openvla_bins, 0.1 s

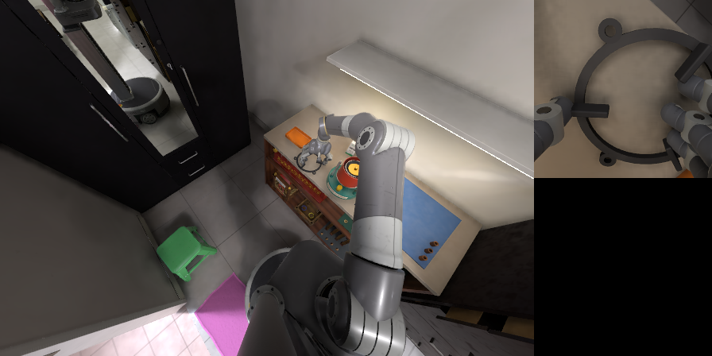R 279 -105 1060, 0 48 88, -96 -24 13, 83, tips 0 -59 176, 30 58 178, 0 47 178, -30 58 178. Base. Camera 906, 0 -48 -88

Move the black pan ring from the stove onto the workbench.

128 128 129 128 128 128 133 128 117 128 128 136 128 128 128 128 128 137 128 128 128 128
